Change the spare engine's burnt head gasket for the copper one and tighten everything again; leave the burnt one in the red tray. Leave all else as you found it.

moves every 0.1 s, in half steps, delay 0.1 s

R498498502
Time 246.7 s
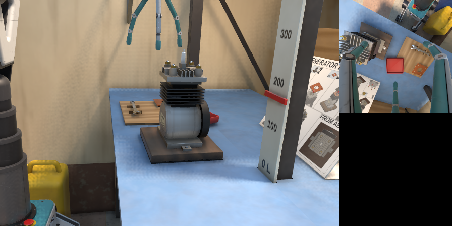C516 R489523501500600500488500599175t500404700i583548700m417548700e463466418

R498490502t500506500i495497500m505497500
R498480500t500512500i490494500m510494500
R503464486498504498500t500512500i490494500m510494500
R511452463498510498500t500511500i491495500m509495500e481464472
R523448433497520495500t500511500i490495500m510495500e470458452
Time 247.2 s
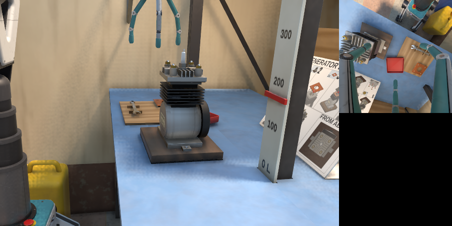C516 R489520501500600500489500599157t500415700i574542700m426542700e462465418

R534452405497530493500t500511500i490495500m509495500e460460432
R538460391496534491500t500511500i491495500m509495500e460478428
R538466393498532491500t500511500i491494500m509494500e461482434
R530474412497526493500t500511500i491494500m509494500e463480444
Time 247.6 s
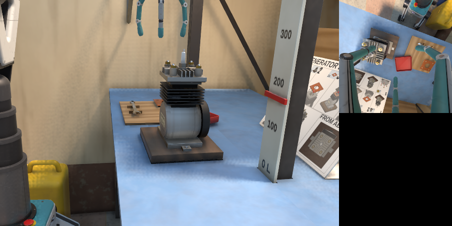C516 R494513487503600498502502600130t500429700i562536700m438536700e457459409

R522480437497520495500t500511500i490494500m510494500e472478464
R511488463t500511500i490494500m510495500e480484476
R505492485t500511500i490494500m510495500
Rt500512500i490494500m510494500
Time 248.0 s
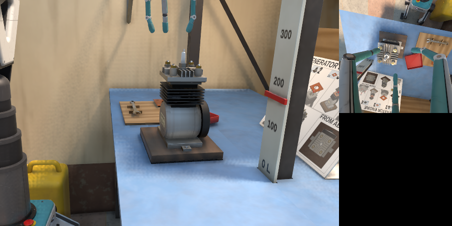C516 R499510475506600497515503599101t500444700i550528700m450529700e452456402

Rt500512500i490494500m510494500
Rt500512500i490494500m510494500
Rt500512500i489494500m510494500
Rt500512500i489494500m511494500
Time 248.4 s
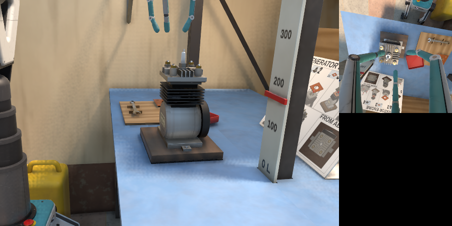C516 R499509474506600496516503599071t500460700i537521700m463522700e452455402

Rt500513500i489494500m511494500
Rt500513500i489494500m511494500
Rt500512500i489494500m511493500
Rt500506500i491495500m510494500
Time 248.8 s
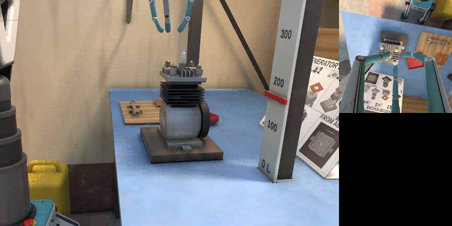C516 R499509474506600496516503599039t500476700i523513700m476514700e452455402

Rt500504500m505497500
Rt500504499i496498499m503498499
Rt500501500i499499500m501499500
hold
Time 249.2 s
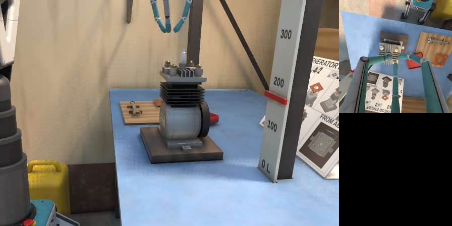C516 R499509474506600496516503599020t500485700i514508700m485509700e452455402

hold
R495496503
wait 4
R498506502500496500500
R498520502500488500500
R496544501498476500500
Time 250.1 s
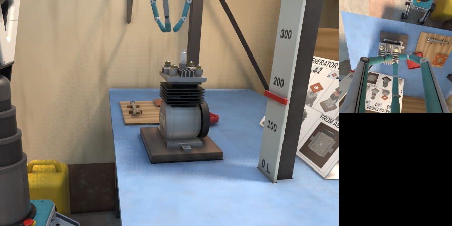C516 R499509474506600496515503599019t500484700i514508700m486508700e452455402

R496564501498464502500
R496580501498456502500
R496586501498454502500
R496574501498466500500
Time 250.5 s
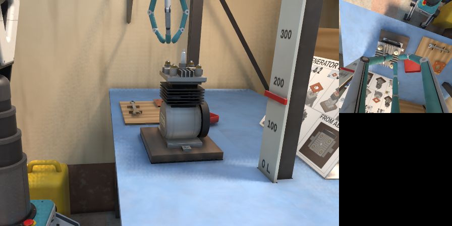C516 R498518474506600496498504600019t500484700i514508700m486508700e452460400

R496556501
R498538502
R498528502500498500500
hold
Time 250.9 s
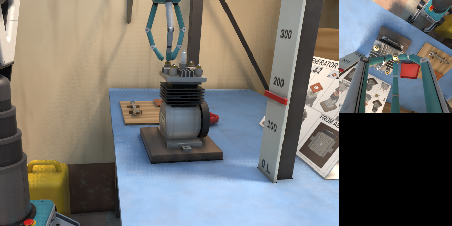C516 R498529474506600496484505599019t500484700i514508700m486508700e453465399

hold
hold
Rt500504500i497498500m503499500
Rt500506500i495497500m505497500
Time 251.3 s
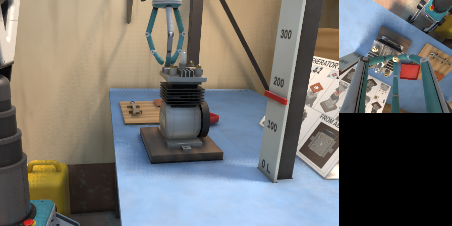C516 R498532474506600496483505598019t500484700i514508700m486508700e453466398

Ri495497500m505497500
Rt500503499i497498499m503498499
Rt500506497i493496497m508496496
Rt500508497i492496496m510495496
Rt500508497m509494496
Ri492496496m509494496
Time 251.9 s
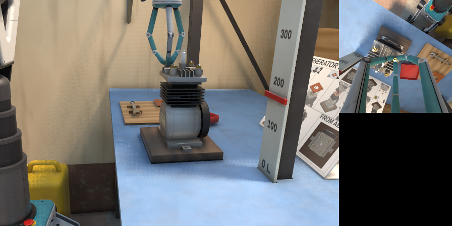C516 R498532474506600496483505598009t500489699i508505698m490506699e453466398

hold
Rm510494496
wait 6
R497496504498452502500
R497496504493404503500e499504496
R497496504491366504500
R497494504491352504500t500509497i492494497m512494495
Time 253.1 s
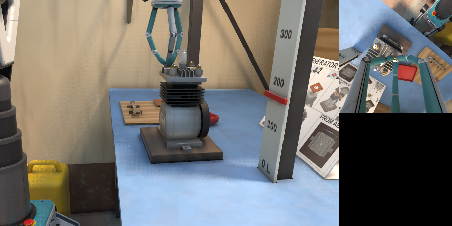C516 R498532474506600497464505593009t500489699i508505698m489505699e453466398

R497496504491346506500t500510496i490493496m513493494
R497496504491344506500t500512495i489493495m514492494e500506498
R495496503491344504500i488493495
R495494503491344504500t500512496
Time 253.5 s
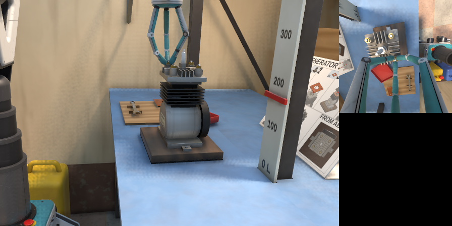C516 R499532474506600496406506534008t500489699i509504699m491505699e453467398

R495496503491344504500t500511496
R495496503489344504500
R495496503489344504500e500508498
R495496503491344506500
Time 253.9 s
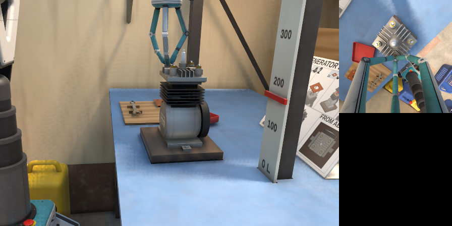C516 R499531474506600497413504450008t500489698i509505699m491505699e453468398

R495496503491344506500i487492494
R495496503491346506500e499506496
R495498503491346504500
R496500501489344504500t500507499i489493496m510494496
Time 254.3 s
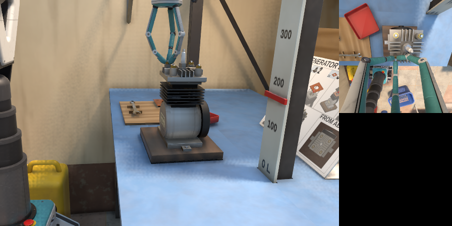C516 R499531474506600497482498402006t500491697i509504698m492505698e454469399

R500502502489344506500t500505499i489495496m508495497
R500504502489344506500t500505498i488494495m510494496e499508496
R500504502489344506500t500505498
R500504502491344506500
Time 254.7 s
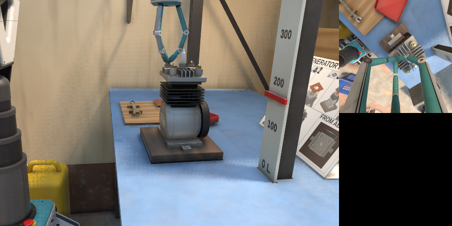C516 R498530474506600496564493423001t500495697i507504698m494504698e454470399

R498504502491344506500
R498504502491346506500
R498504502489346506500e500508498
R497504504491352504500
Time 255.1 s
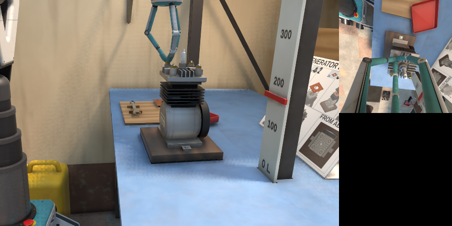C516 R499530474506600497600494500001t500495697i507503697m493504698e454471399

R497504504493392505500t500502499i493497497m507496497
R498504502495438503500t500495502i501501501m499501500
Rt500490502i507504502m494504501
R498504502t500489503i508505503m493505502
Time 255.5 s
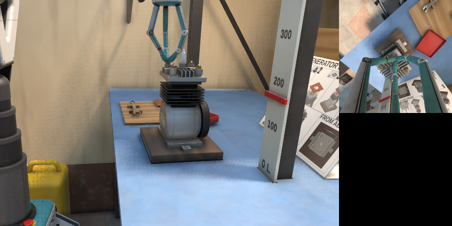C516 R499530474506600497579497561001t500494697i506503697m493503698e454471399

Rt500488503i509505502
R498500502500508500500t500497501i503502501
R496494501503550496500t500501500
R495490503505596495500i499500500e496490497
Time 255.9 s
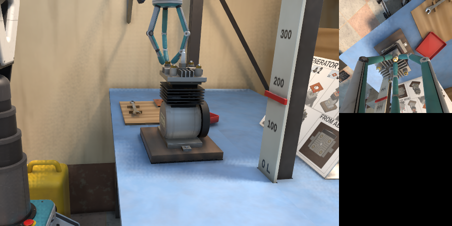C516 R499531474506600496578498562021t500482700i515508700m486508700e454472399

R498490502507632495500e495488495
R498492502509648496500m499500500
R498496502511652494500
R498498502509654494500
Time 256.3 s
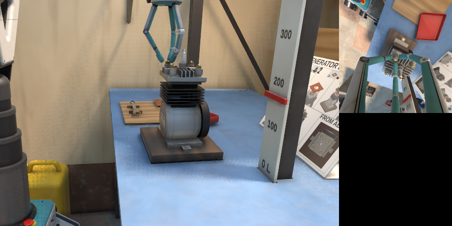C516 R498530474506600496600494507020t500484700i515508700m486508700e454470399

R498498502509656494500
R498498502509656494500e497498495
R498498502509656494500
R498498502509656494500
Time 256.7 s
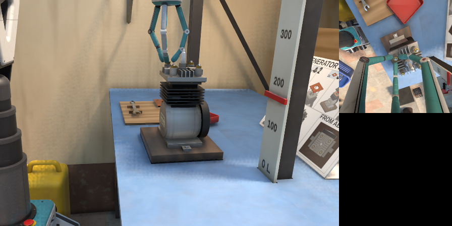C516 R499530474506600496561493421020t500484700i515508700m486508700e454469399

R498496502509656494500
R498496502509654494500
R498498502509654494500e496490497
R498498502509656494500
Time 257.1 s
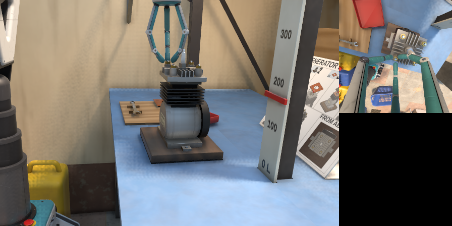C516 R498530474506600496490497401019t500484700i514507700m486508700e454469399

R497498504509656494500
R495498503509656494500
R498498502509654494500e499494496
R498498502509654494500
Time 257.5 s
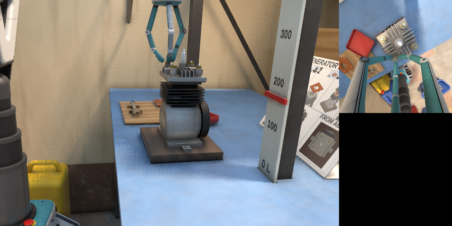C516 R499530474506600496417503444019t500484700i514508700m486508700e453468399

R498498502511656496500
R498496502511656494500
R498496502509656494500e495492495
R498498502509656496500t500503500i497498500m503498500
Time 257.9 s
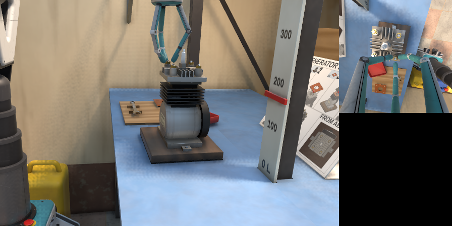C516 R499530474506600497404507527019t500484700i514508700m486508700e453467398

R497502504509656496500t500505500i495497500m505497500
R498506502509648496500t500505500
R498506502507606495500t500503499i496498499m503498499
R498502502502560498500t500507497i492495496m508495496
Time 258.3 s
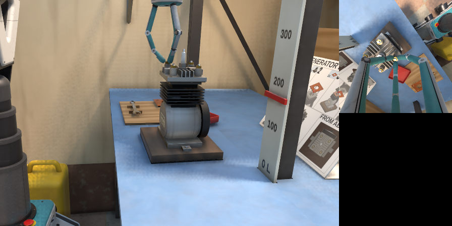C516 R499530474506600496458506591011t500488700i510506700m490506700e453465399

Rt500507497i491495496m510494496
R498500502500508500500t500508497i490494496m511493495
Rt500506498i492496497m508494497
Rt500505499
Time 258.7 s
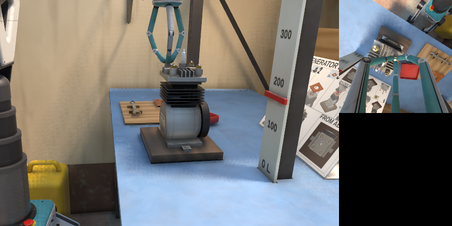C516 R499531474506600496484505599007t500490698i509505699m492505699e453465399

Ri494497498
R498504500498472502500t500504499i493496498m507496498e497498495
R498504500495426503500t500505498i492496497m509495496
R498504500493382505500t500506498i490495496m510494496
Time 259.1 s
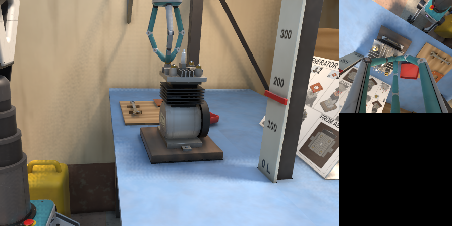C516 R498530474506600496482505598001t500493698i506503697m494503698e453465399

R498504502491358504500t500507497i489494495m511494495
R498504502491348506500t500508497i488494495m512493495
R500504502489344506500
R500504502489342506500e502508498
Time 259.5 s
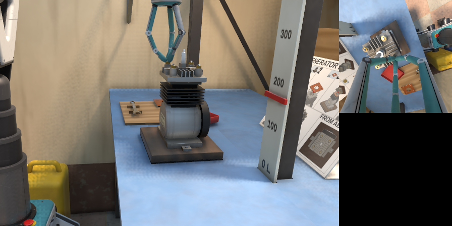C516 R498530474506600497423507564001t500493697i506502697m494503698e453466398

R500504502489342504500
R500504502491342504500
R498504502491342504500
R498504502491342506500
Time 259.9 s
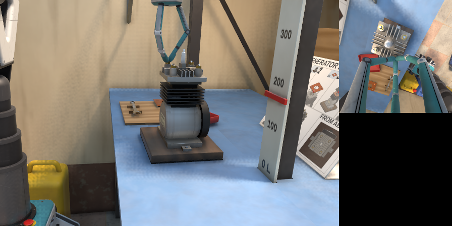C516 R498530474506600496402505482001t500493697i506503698m494504698e453467399

R497504504489342506500e502508500
R497504504489342506500
R497504504491342504500
R497504504491342504500
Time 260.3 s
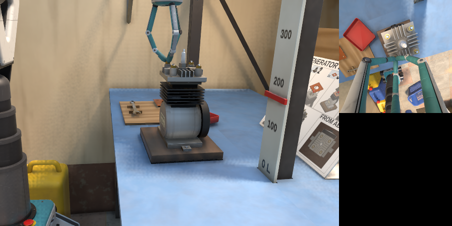C516 R499530474506600496450500413001t500494697i506503698m494504698e454468399

R497504504491342506500e500508498
R497504504489342506500
R497504504489342506500
R497504504491340506500
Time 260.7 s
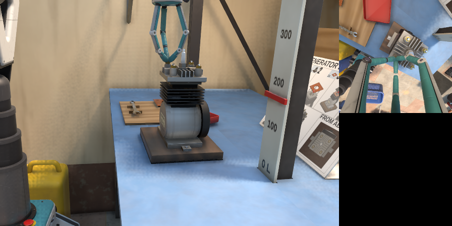C516 R499530474506600496534494406001t500494697i506504698m494504698e454469399

R497504504491340506500
R497504504491342506500e499506496
R497504504491342506500
R497504504491342506500
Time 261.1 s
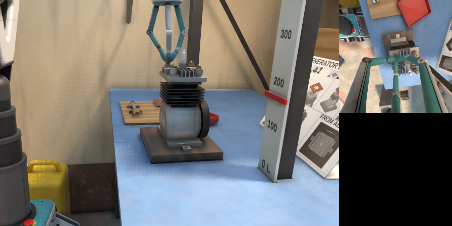C516 R499530474506600496594493467001t500494697i506504698m494505698e454470399

R498504502491342506500
R498504502491368504500t500505499i490494496m510493496
R496504501493414503500t500499500i497498498m503497498
Rt500493502i505502501m495502501
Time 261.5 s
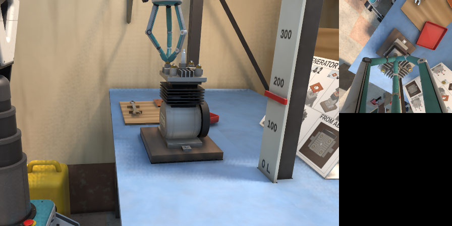C516 R499530474506600497588496548001t500494697i506504698m494504698e454471399

Rt500490503i508504502m492504502
Rt500489504i509505503m491505502
Rt500488504
Rt500497500i501501500m499501500
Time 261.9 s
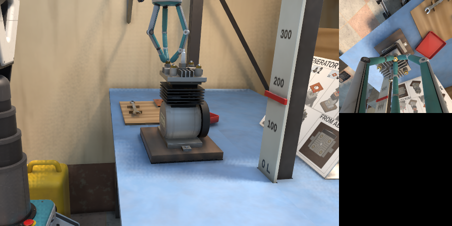C516 R498531474506600496578498563017t500485700i513507699m487508700e454471399

Rt500501499
R497494504502524498500m501499500
R497492504505572497500e496490497
R497490504507614495500
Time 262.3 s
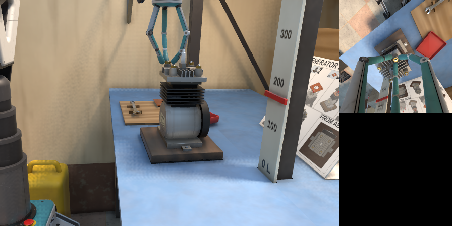C516 R498531474506600496579498562020t500483700i514508699m486509700e454471399

R498492502507640495500
R498496502509650494500
R498498502509654494500
R498498502509656494500
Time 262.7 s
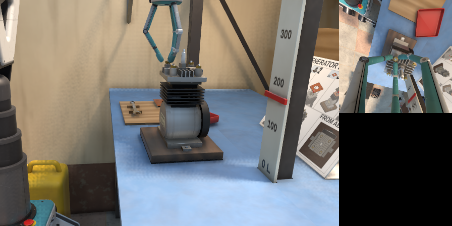C516 R498530474506600496600494497019t500484700i514508699m486508700e454470399

R498498502509656494500
R498498502509656494500
R498498502509656494500e496488497
R498498502509656494500
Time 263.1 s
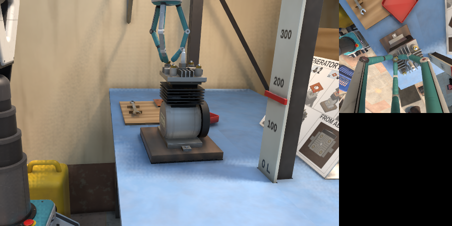C516 R499530474506600496561493421019t500484700i514508699m486508700e454470399

R498496502509656494500
R498498502511654494500
R498498502509654494500
R498498502509654494500e497492495
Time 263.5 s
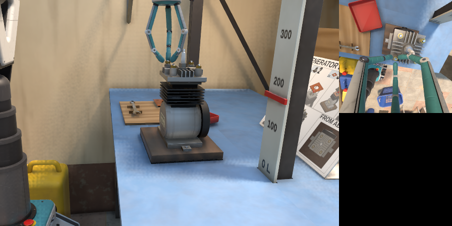C516 R499530474506600496479498402019t500484700i514508699m486508700e454468399

R497496504509656494500
R497496504509656494500
R498498502509656494500
R498498502509656496500
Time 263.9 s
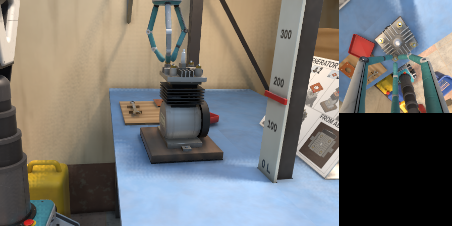C516 R499530474506600496412504453019t500484700i514508699m486508700e453467399

R498498502509656496500e497496495
R498498502509656494500
R497498504509654494500
R495500503509654494500t500505500i496497500m505497500e495492495
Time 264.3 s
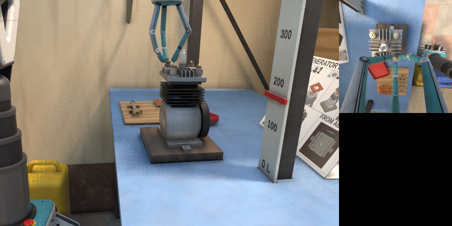C516 R499530474506600496408507537019t500484700i514508699m486508700e453466399

R498504502509656494500
R498504502509630496500t500505500i496498500m505497500
R498504502505584497500t500502499i497499499m504498498
Rt500507498i492496497m509494496
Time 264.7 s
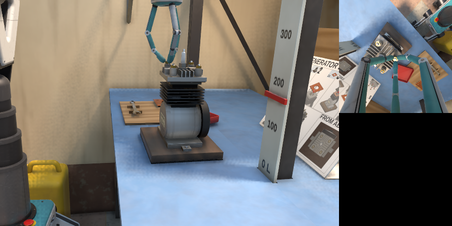C516 R499530474506600496467506594011t500488700i510506699m490506700e453464399

Rt500508497i491495496m511493495
Rt500510497i489494496m512492495
Rt500510496i489493495m513491494
R498500502500492500500t500511496i487493495m514491494
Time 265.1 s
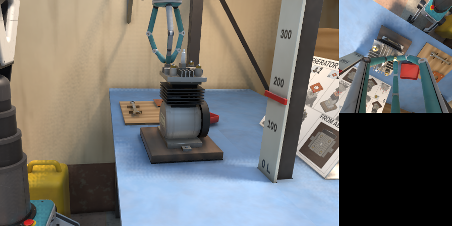C516 R499531474506600496484505599008t500489699i509505699m491506699e453464399

R498500502498452502500t500511496i487492495m515490494
R498500502495404505500t500509497i488493495m514491494
R498504500491368506500t500504499i493496497m508496497e501512496
R498504500491350506500t500506499i492496497m509495497
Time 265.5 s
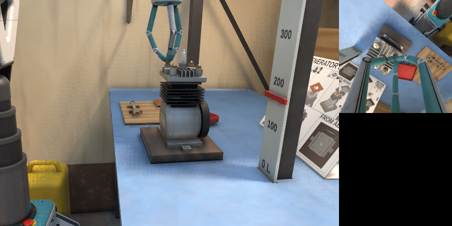C516 R498530474506600497464506593001t500493697i506503697m494503698e453465399

R498504500491346504500t500507498i490495496m511494496
R498504500491344504500t500508497i489494495m512493495e501512494
R498504502489342506500
R500504502489342506500
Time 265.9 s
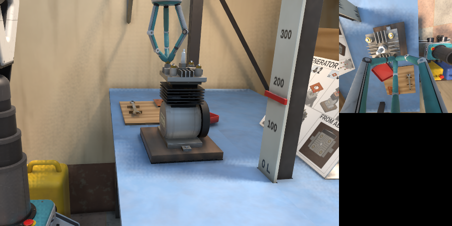C516 R498530474506600497407507535001t500493698i506503698m494503698e453466398

R500504502489342506500e500506498
R500504502491342504500
R500504502491342504500
R500504502491342504500
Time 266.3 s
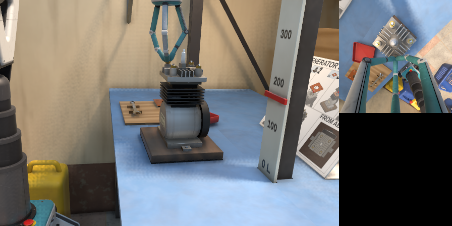C516 R498530474506600496413503451001t500493697i507503698m495503697e453467399

R499504504489342504500
R497504504489342504500
R497504504489342506500e502508500
R497504504491344506500
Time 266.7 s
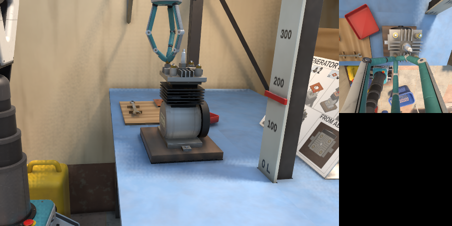C516 R498530474506600496482498402001t500494697i507504698m495504698e454468399

R497504504491344506500
R497504504491342506500
R497504504491342506500e499508496
R497504504491342506500
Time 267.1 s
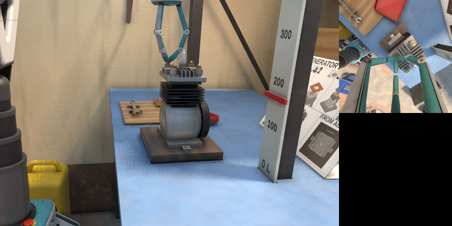C516 R499530474506600496563493423001t500494697i507504698m495504698e454469399

R497504504491342504500
R497504504491342504500
R497504504489342506500
R495504503489350506500t500506498e500508498
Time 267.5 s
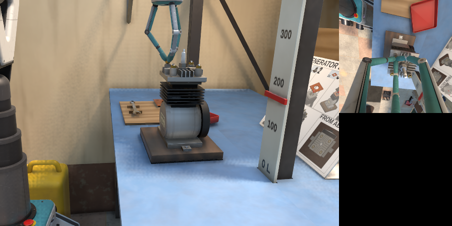C516 R499530474506600497600494499001t500494697i506504698m494504698e454470399

R495504503491390504500t500503499i493495497m507495496
Rt500496501i501500500m499500499
R495504503498474502500t500491502i507504502m493504501
Rt500490503i509504503m492504502
